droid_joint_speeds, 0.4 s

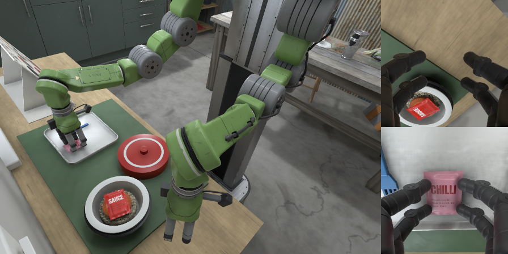R joints 6 16 27 54 139 120 40, 576 -252 29, 0 1 -100, -4 100 1, 30, tips 18 -23 145, 18 23 145, -18 23 146, -18 -25 146. L joints 9 -5 81 31 129 137 -24, 537 263 169, 0 -1 -100, 81 59 -1, 44, tips 18 30 147, 18 -30 147, -18 -30 146, -18 30 146. Torso joints 698. Base. Camera 732 413 691, -57 -47 -68, -70 70 11

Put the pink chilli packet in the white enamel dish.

[0.00, 0.00, 0.00, 0.00, 0.00, 0.00, 0.00, 0.54, 0.000, -0.029, 0.003, 0.000, 0.032, 0.005, 0.000, 0.036, 0.004, 0.000, -0.037, 0.004, 0.00, 0.00, 0.00, 0.00, 0.00, 0.00, 0.00, 0.65, 0.000, 0.000, 0.000, 0.000, 0.000, 0.000, 0.000, 0.000, 0.000, 0.000, 0.000, 0.000, 0.000, 0.000, 0.000, 0.000]
